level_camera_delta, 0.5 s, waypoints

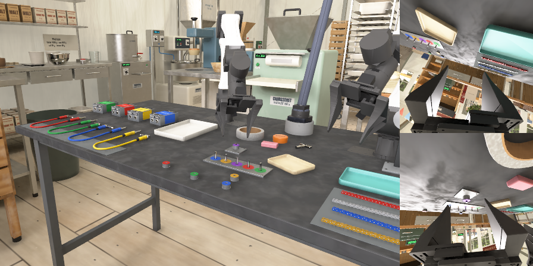R 112 262 890, 0 78 -62, 99 8 9, 75. L 352 202 688, -59 70 -40, 68 18 -71, 75. Camera 308, 0 28 96, 100 -1 0

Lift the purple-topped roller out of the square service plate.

R499525472496509491462
